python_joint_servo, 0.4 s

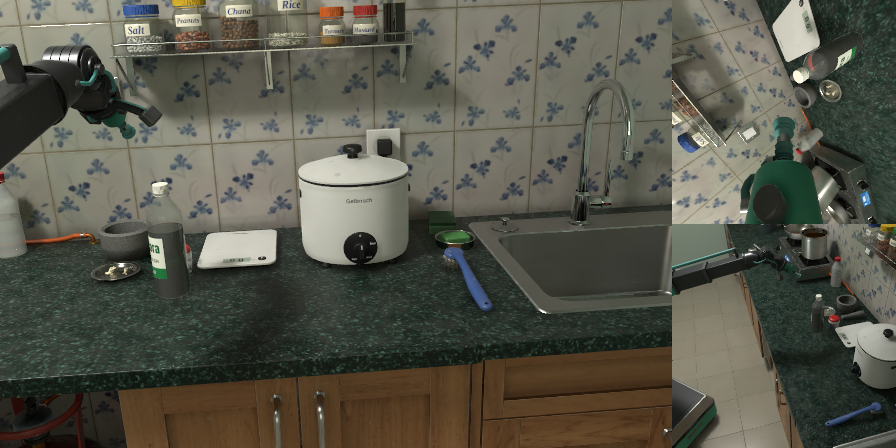R joints -33 103 148 163 0 -52 94, 819 507 344, 65 44 -62, -56 -28 -78, 40. Torso joints 599. Camera 220 -485 540, 71 63 -32, 65 -76 -4
arm.servo_j([-0.582, 1.806, 0.148, 0.163, 0.007, -0.903, 1.639])
arm.gripper.move(0.040)
torso.move(0.599)

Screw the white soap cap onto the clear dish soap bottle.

finish()
